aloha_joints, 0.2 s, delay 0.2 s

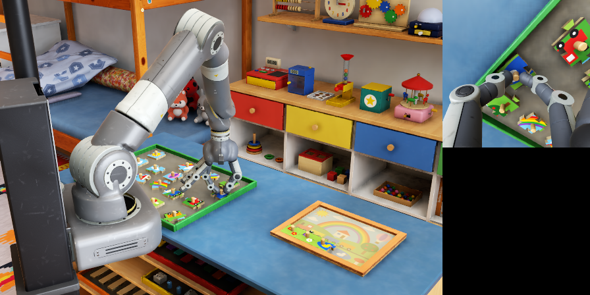R joints -18 46 28 101 -42 47 -105, 492 360 38, 0 -1 -100, -90 43 0, 9, tips 0 -18 176, 30 123 159, 0 15 179, -30 124 157. Torso joints 740. Base. Camera -130 -1078 845, 37 84 -39, 91 -40 -2
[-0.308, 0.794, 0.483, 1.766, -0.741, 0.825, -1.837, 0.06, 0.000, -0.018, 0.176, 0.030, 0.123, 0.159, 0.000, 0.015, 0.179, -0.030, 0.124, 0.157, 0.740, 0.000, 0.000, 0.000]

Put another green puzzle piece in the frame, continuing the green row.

[-0.304, 0.786, 0.488, 1.768, -0.738, 0.833, -1.844, 0.00, 0.000, -0.006, 0.171, 0.030, 0.113, 0.167, 0.000, -0.004, 0.171, -0.030, 0.115, 0.165, 0.740, 0.000, 0.000, 0.000]
